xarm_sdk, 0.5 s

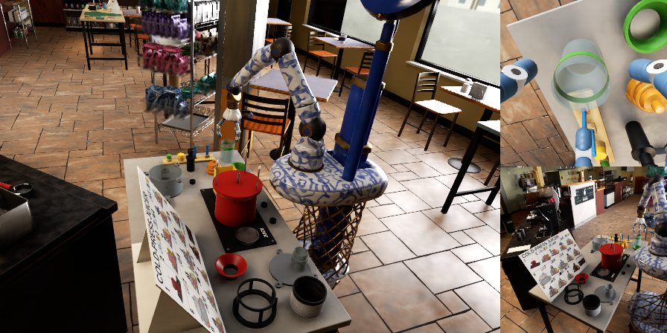R 289 -367 144, 0 1 -100, 73 69 0, 92, tips 0 -54 147, 46 27 147, -46 27 147. Base. Camera 803 1134 878, -34 -80 -50, -94 34 9
arm.set_servo_cartesian([289.4, -367.5, 144.2, 179.7, -0.3, 133.3])
arm.set_gripper_position(548)
arm.move_thumb(0.0, -54.3, 146.5)
arm.move_index(46.2, 26.6, 146.6)
arm.move_middle(-46.5, 26.9, 146.8)
base.move(0.0, 0.0, 0.0)

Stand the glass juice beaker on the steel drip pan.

arm.set_servo_cartesian([293.1, -370.8, 134.7, 179.9, -0.1, 133.4])
arm.set_gripper_position(550)
arm.move_thumb(0.0, -54.0, 145.9)
arm.move_index(46.5, 26.8, 146.6)
arm.move_middle(-46.8, 27.2, 146.8)
base.move(0.0, -0.1, 0.0)
